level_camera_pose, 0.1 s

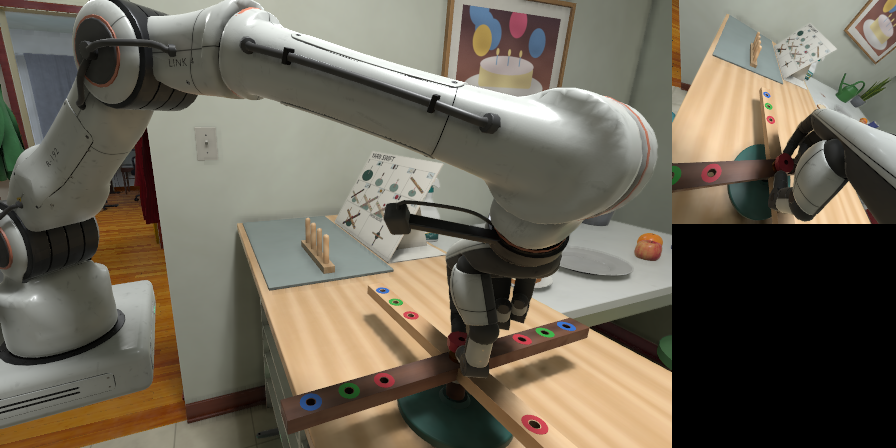R 165 279 382, 0 100 0, 19 0 98, 15, tips 24 40 155, 24 91 157, 9 62 105, -14 57 94, -30 55 85. Base. Camera 367, 0 28 96, 100 -1 0
R541570345500600500519500598015t500500500i500500500m500500500r500500500l500500500 B500500500

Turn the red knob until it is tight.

R541570345500600500554500584000t501505498i501495497m500500495r500500496l501501496
